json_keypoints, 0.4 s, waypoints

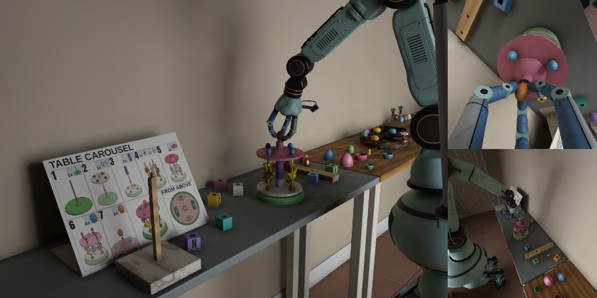R 447 -44 1024, 30 -10 -95, -8 99 -14, 19, tips 0 -17 146, 15 9 146, -16 9 146. Base. Camera -99 1247 1354, 50 -83 -26, -86 -51 -2
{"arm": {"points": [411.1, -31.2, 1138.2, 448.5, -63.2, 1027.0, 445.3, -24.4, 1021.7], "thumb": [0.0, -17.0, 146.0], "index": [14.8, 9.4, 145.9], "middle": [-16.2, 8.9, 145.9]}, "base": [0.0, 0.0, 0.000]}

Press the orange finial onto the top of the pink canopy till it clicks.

{"arm": {"points": [411.3, -31.2, 1134.3, 448.0, -55.5, 1022.0, 446.1, -32.2, 1018.8], "thumb": [0.0, 4.8, 133.1], "index": [-12.2, -6.6, 125.9], "middle": [10.6, -7.1, 127.0]}}
